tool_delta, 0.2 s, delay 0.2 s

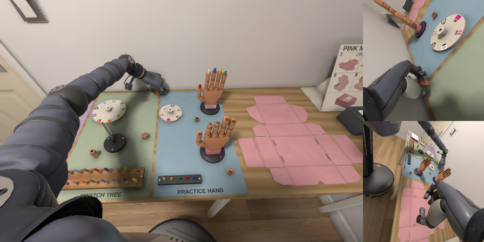R 514 275 160, 0 100 0, -92 0 40, 14, tips 17 26 106, 17 67 108, 6 43 74, -10 40 66, -21 39 60. L -132 531 650, 1 95 30, -100 0 5, 13, tips 15 -33 124, 23 -62 125, 6 -60 125, -10 -40 61, -21 -39 56. Base. Head 19 50. Camera 552, 0 77 64, 100 0 0

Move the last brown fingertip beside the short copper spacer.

R500500500500500500501t499500500i500499500m500501499r500500500l500500500 L495500486500500500487t500493498i499503499m500503499r500499498l500499498 B500500500 E500500
